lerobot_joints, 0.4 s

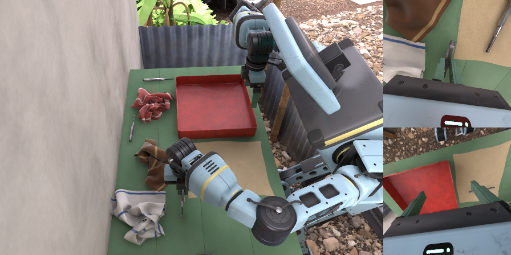R joints 154 35 -80 122 -55 99 -88, 347 -115 222, 0 0 -100, 0 100 0, 110. L joints 129 29 -91 80 94 -92 -44, 607 168 47, 0 -1 -100, -100 7 0, 13. Torso joints 284. Base. Camera 611 736 974, -4 -68 -73, -100 6 0
{"right_j1.pos": 154.0, "right_j2.pos": 34.6, "right_j3.pos": -79.6, "right_j4.pos": 121.9, "right_j5.pos": -54.8, "right_j6.pos": 98.8, "right_j7.pos": -87.6, "right_grip.pos": 100, "left_j1.pos": 129.1, "left_j2.pos": 29.1, "left_j3.pos": -90.6, "left_j4.pos": 79.6, "left_j5.pos": 93.7, "left_j6.pos": -91.7, "left_j7.pos": -43.7, "left_grip.pos": 11, "t1.pos": 284.1, "forward.pos": 0.0, "left.pos": 0.0, "turn_left.pos": 0.0}

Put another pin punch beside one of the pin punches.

{"right_j1.pos": 154.2, "right_j2.pos": 34.6, "right_j3.pos": -79.4, "right_j4.pos": 121.7, "right_j5.pos": -54.6, "right_j6.pos": 99.0, "right_j7.pos": -87.6, "right_grip.pos": 100, "left_j1.pos": 130.2, "left_j2.pos": 27.0, "left_j3.pos": -90.9, "left_j4.pos": 93.8, "left_j5.pos": 95.2, "left_j6.pos": -90.9, "left_j7.pos": -25.5, "left_grip.pos": 0, "t1.pos": 282.3, "forward.pos": 0.0, "left.pos": 0.0, "turn_left.pos": 0.0}
